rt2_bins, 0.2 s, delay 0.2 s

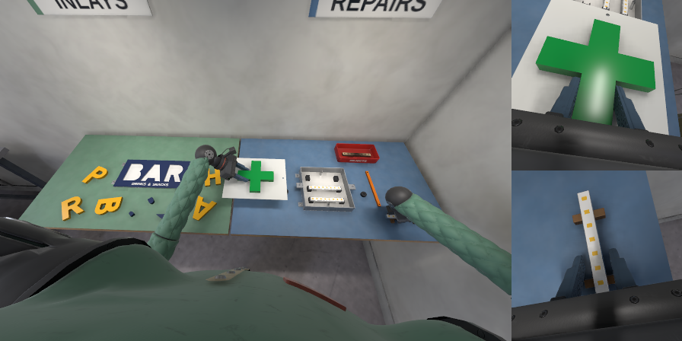R 599 -557 28, 10 -52 -85, -98 -18 0, 36. L 606 170 124, 14 -75 -64, -98 -18 0, 48. Base. Camera 131 12 859, 56 13 -82, 22 -98 0

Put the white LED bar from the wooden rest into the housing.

0 128 128 128 128 128 128 235 128 128 128 128 128 128 173 128 128 128
